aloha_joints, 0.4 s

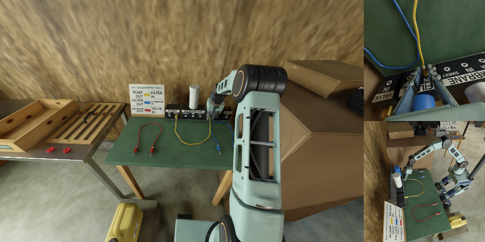R joints 6 42 4 82 -1 36 -4, 705 -29 61, 35 1 -94, -2 100 1, 20. Torso joints 250. Base. Head 3 41. Camera 5 140 615, 76 4 -65, 6 -100 0
[0.102, 0.736, 0.070, 1.423, -0.021, 0.625, -0.068, 0.15, 0.250, 0.000, 0.000, 0.000, 0.056, 0.708]

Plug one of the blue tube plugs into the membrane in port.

[0.102, 0.734, 0.071, 1.424, -0.021, 0.629, -0.068, 0.23, 0.250, 0.000, 0.000, 0.000, 0.054, 0.708]
